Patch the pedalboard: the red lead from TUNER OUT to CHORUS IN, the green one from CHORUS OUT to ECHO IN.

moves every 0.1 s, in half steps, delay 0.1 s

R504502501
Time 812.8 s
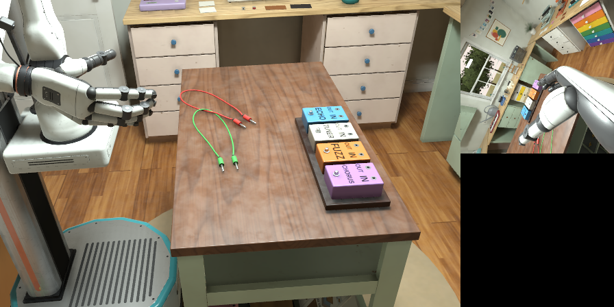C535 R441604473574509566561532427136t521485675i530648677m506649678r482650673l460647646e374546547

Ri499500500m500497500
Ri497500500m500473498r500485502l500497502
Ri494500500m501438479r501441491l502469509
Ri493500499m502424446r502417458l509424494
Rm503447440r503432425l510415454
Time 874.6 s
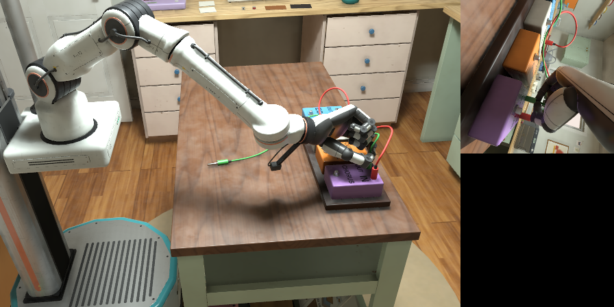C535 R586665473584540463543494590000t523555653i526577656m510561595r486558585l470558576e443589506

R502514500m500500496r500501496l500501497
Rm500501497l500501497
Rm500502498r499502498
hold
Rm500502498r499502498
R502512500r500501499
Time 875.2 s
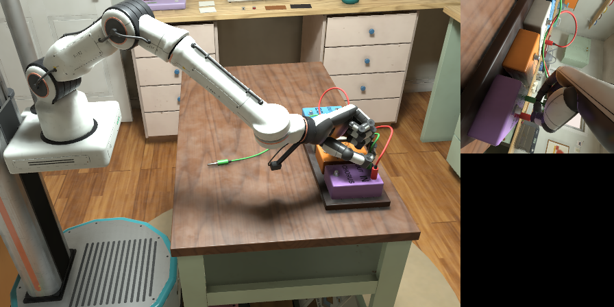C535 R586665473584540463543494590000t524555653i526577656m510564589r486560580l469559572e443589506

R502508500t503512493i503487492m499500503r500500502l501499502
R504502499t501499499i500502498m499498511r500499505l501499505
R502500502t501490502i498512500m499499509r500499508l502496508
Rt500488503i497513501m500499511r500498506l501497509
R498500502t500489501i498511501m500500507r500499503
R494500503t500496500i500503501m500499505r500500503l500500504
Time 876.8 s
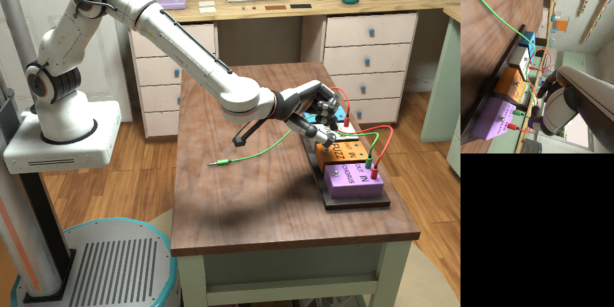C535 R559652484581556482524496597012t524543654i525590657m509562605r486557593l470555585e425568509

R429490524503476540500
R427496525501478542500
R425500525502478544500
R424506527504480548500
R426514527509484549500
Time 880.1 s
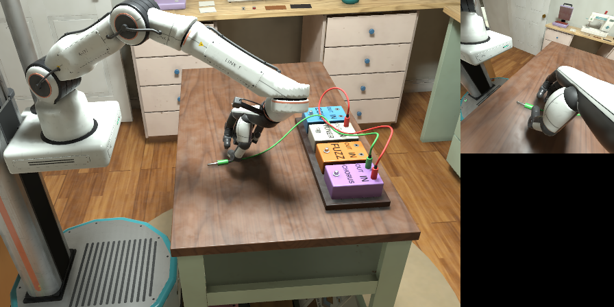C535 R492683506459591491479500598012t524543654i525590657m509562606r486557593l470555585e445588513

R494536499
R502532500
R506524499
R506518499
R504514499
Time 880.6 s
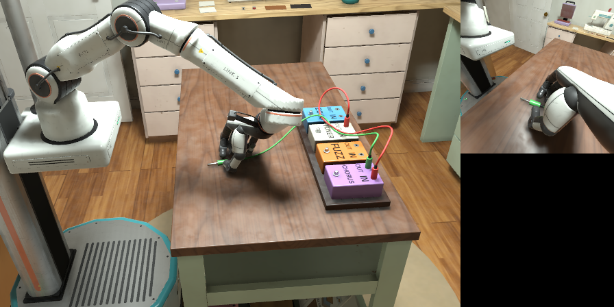C535 R491690506459591491479500598012t524543654i525590657m509562606r486557593l470555585e447590512

R504508501
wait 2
Rt499504501i500496501
hold
Ri500495500
R504508499t499503500i500495500
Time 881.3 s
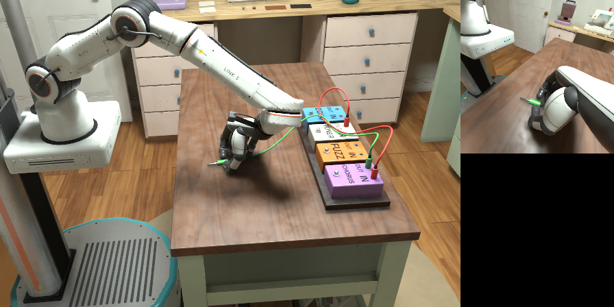C535 R491690506459591491479500598007t525546655i525587657m509562605r486557593l470555585e446590513

Ri501495500
Rt499503500i500495500
Rt499503500i500495500
Rt499499500i499500500
Rt500502499i501497498m500500498r500500499l500500499
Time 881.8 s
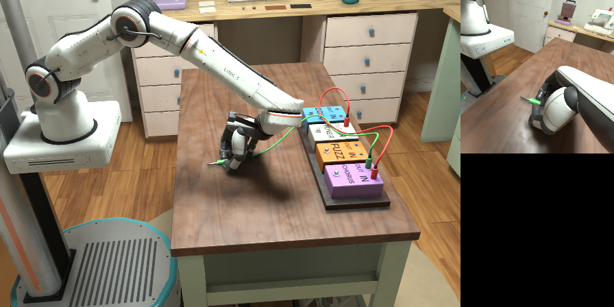C535 R491691506459591491479500598001t525549654i526581657m509562605r486557593l470555585e447590513

Rt500506498i501494497m500499495r500500496l501500496
Rt500509497i501492496
Rm500500495r500500496l501501496
Rt500509497i501492497m500500495r500500496l501501496
Rr500501496
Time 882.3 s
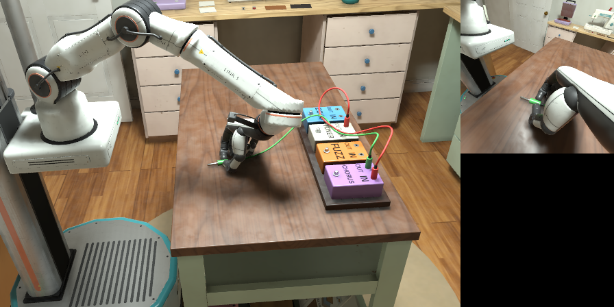C535 R491691505459591491479500598000t525550653i526579656m509561599r486557588l470556580e447590512

Rm500500496r500501496l500501497
Rm500500496r500501496l500501497
hold
Rm500501496r499501497l500501497
hold
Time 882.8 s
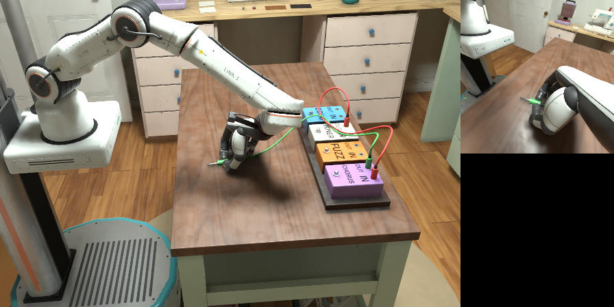C535 R491691506459591491479500598000t525550654i526579656m509561593r487558583l470557575e447590512

R504502501t501515494i502487493m500502498r499502498l500501499
R504494501t502521490i504481488
R507480503m500501499r500502499l500501499
R513462506t502518492i503483490m500501498r500502498
R524446510503500491500t502513494i502487493m500501497r500502497l500501498
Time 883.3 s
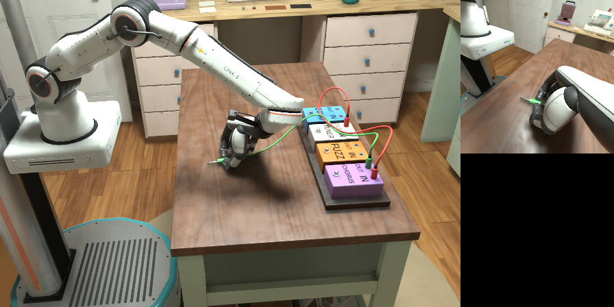C535 R491687506459591491479500598000t525551654i527579656m509564590r486560580l469559573e446588513

R535436514510504474500t501511495i498489494
R544432519513506459500t504514493i495489494r499501499
R555436523516506451500t504512494i501490495m500500501
R561444526515504449500t504514493i502488494
R566452529515504447500t504516492i503486493r500500501l501500501
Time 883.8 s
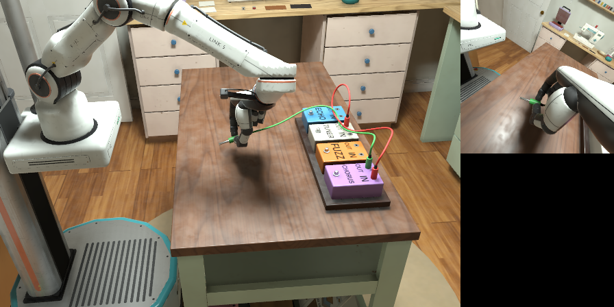C535 R503670512490599501481497598000t524550654i526578656m509564588r485562578l468560571e434573516

R568458531511504445500t503519491i503484491
R571464532509504446500t504521490i504482490
R575468534507506446500t504523488i504480488
R581470537505510446500t504522488i504480488
R582476539505512448500
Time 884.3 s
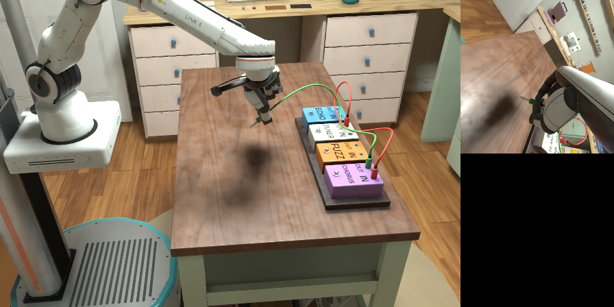C535 R525659521539592508485498599000t525551654i526578656m509564588r486561579l469560572e424563520

R584480538506514450500
R583484534504516453500
R585486536504520455500
R587490536505522457500
R587494534501522461500
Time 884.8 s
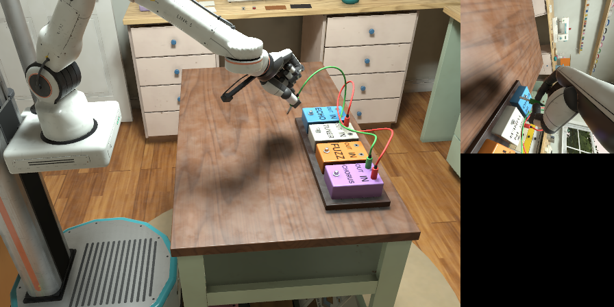C535 R549651531575566502499498600000t525551654i527578657m509564588r486561579l469560572e422561525

R587500532498524466500
R589504533497524468500
R586508530493522473500
R583514524492518479500
R570522518493514485500
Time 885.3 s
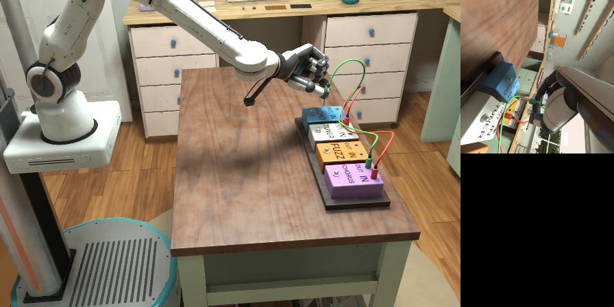C535 R573650538588544483520499598000t525551654i527578657m509564588r486561579l469560572e431566531

R552526509496510490500
R531524503
R516520501
R508514501t504521489i503482489
Rt504516492i502485492m500500499r500501499l500500499
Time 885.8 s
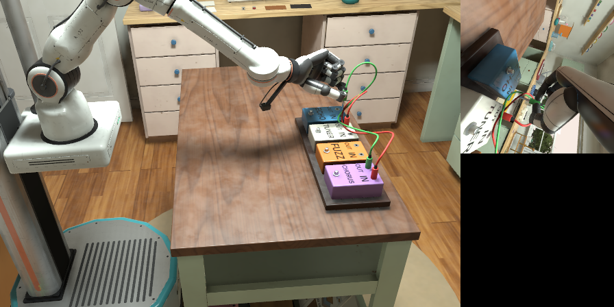C535 R582655539589539477525500597000t525551654i526578656m509564588r486561579l469560572e437571532

Rt503512494i502490494m500501498r500501498
Rt503510495i502492496m500500499
Rt502510495m500500501r499500500
Ri501491495l501500501
hold
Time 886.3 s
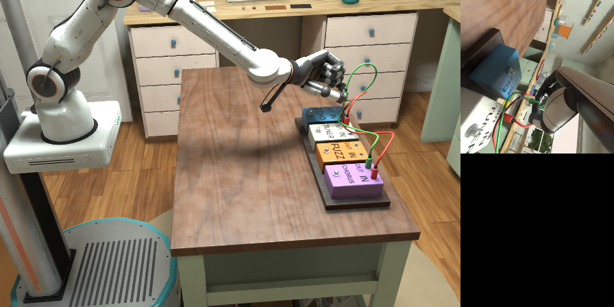C535 R582655539589539477525500597000t526551654i527579657m509565588r485562578l468560571e437571532

hold
hold
R504504499
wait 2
R491514508493500497500
R480522514489500494500
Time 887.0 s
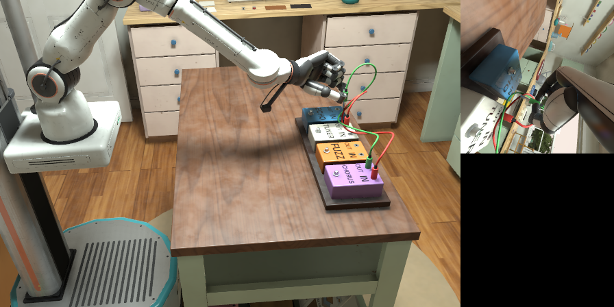C535 R581656540590538476525501597000t526551654i526579657m509565588r485562579l468560572e436571533

R482524513491500495500t501511495i502490495m500499501l501499500
R493522507t501510495i502491495
R501520504
R506514499
R513506494
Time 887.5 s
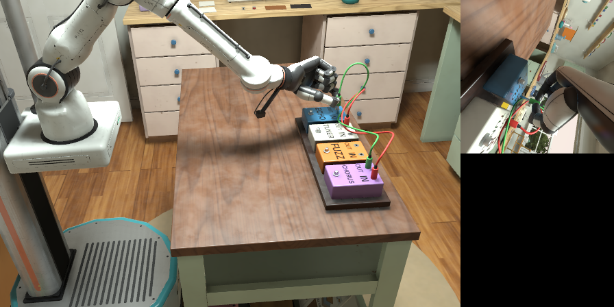C535 R579660542590535475525505597000t526551654i526579657m509564589r485562579l468559572e436571534

R521504490
R524504488
R524504484
R525502481
R523502482
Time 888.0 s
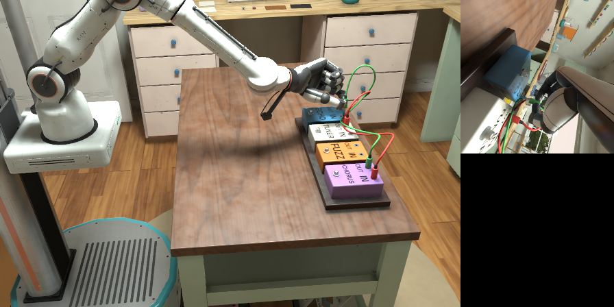C535 R584660538590535475525504597000t526551654i526579657m509564589r485562579l468559572e439574532

R514500487
R506494497
R493492507
R486494511
R484498511
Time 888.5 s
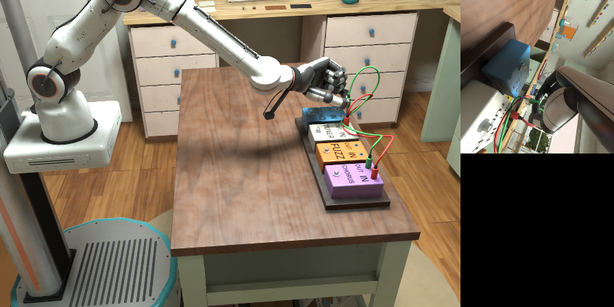C535 R583658538590535475525504597000t526551654i526579657m509564589r485562579l468559572e438573532

R487504508
R495504505
hold
hold
hold
hold
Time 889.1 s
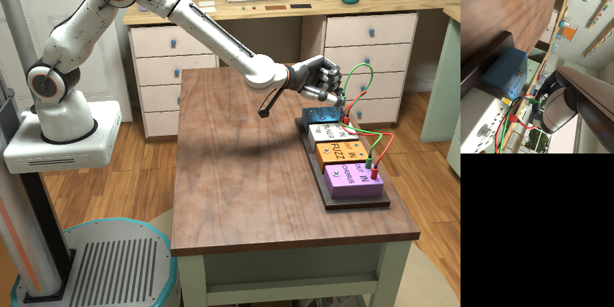C535 R581658539590535475525504597000t526551654i526579657m509564589r485562579l468559572e437572533

R504506499504500501500
R504510499506500501500
R504514499
R504516499
R504516499
R504516499
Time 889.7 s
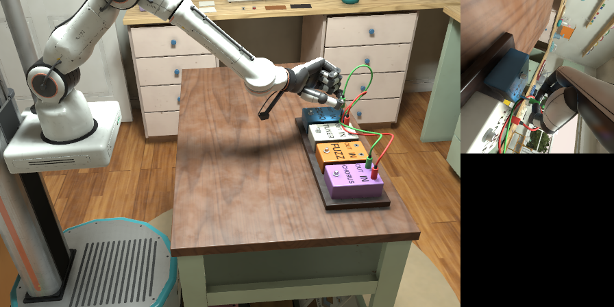C535 R581661539590536476525502597000t526551654i526579657m509564589r485562579l468559572e438573532

R504518499
R504520499
R502520500
R502522500500500502500t502511495i502489494
R502522500t502513494i502487493
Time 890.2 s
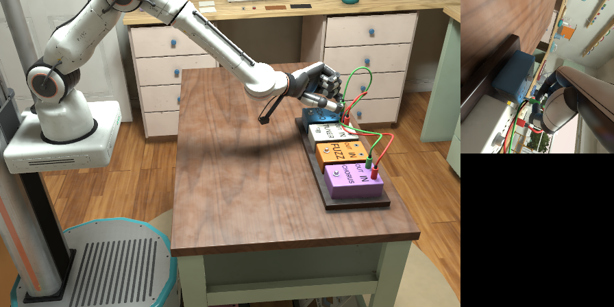C535 R581664539590535476525502597000t525551654i526579657m509564589r485562579l468559572e440575532

R504518499t502515493i503485491
Rt503518492i504483490
Rt503520490i504481488
Rt504522489i505480488
Ri505479487
Rt503517492i503484491
R504506499t501506497i501494497
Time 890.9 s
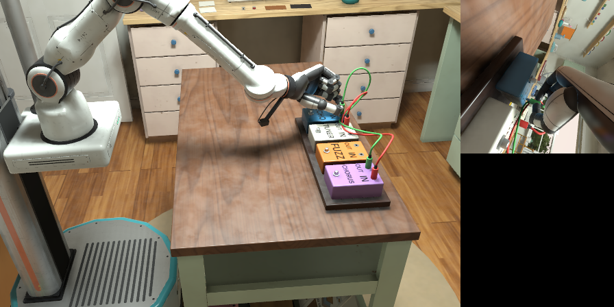C535 R581665540590536476525502597000t525551654i526579657m509564589r485562579l468559572e440575532

R504500499t500499500i500501500l500500501
R506494499t500498500l500500501
R508486499t500498500i500502500l501500500
R510480498t500498500i500502500l501500500
R510484496t500496500i499506500m500499503r500499502l501499501
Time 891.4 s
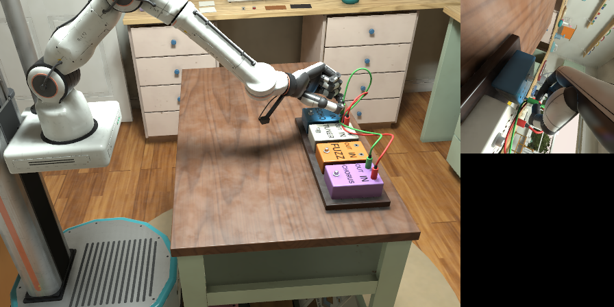C535 R582662539590536476525502597003t525548654i526582657m509564589r485562579l468559572e439574532

R510494496i499506500m500499508r500500505l500500504
R508498499t499499500i499504500m500498510r500498506l501499505
Rm500499510r501497510l502497508
Rm500500503
Rt500501500m499500503r500500503l500500504
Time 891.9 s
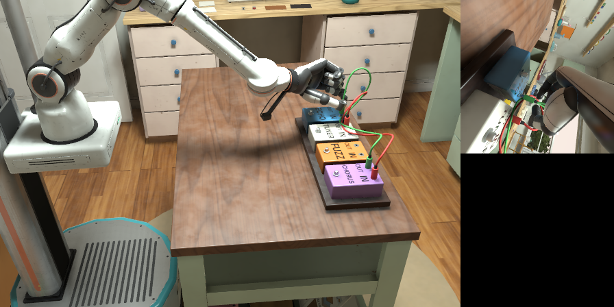C535 R583661539590536476525502597007t524546654i525587657m509561601r486558590l470556581e439574532

Rm499500503r500500503l500500503
Rt500503500i500497500m500500505r500499503l501499503
Rt500505500i501494500
Rm500501502
Rt500503500i501494499
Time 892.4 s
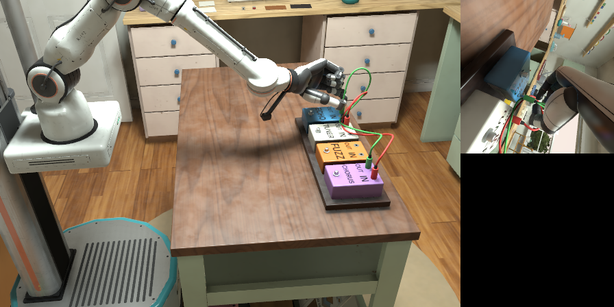C535 R583661539590536476525502597000t524551654i526583657m509562605r486557593l470555585e439574532

Rt500502500i500494499
Rt500503500i500495500
Rt500503500i500495500
Rt501502499i501497499
Rt501511495i502489494m500500496r500500497l500501497
